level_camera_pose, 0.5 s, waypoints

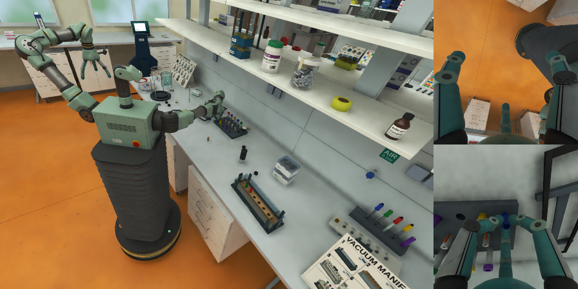R 112 951 1489, 6 99 12, -9 -12 99, 11, tips 0 -13 146, 12 7 146, -12 7 146. L -704 537 1227, 0 100 0, 100 0 -8, 142, tips 0 82 147, 71 -41 147, -71 -41 147. Base. Camera 1903, 7 64 76, 99 -11 0
R528738622506599512491488599011t500500500i500500500m500500500 L324634557500600500600500492142t500500500i500500500m500500500 B500500500

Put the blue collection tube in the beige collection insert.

R528730622506599512492489599000t500509496i489494494m511494494
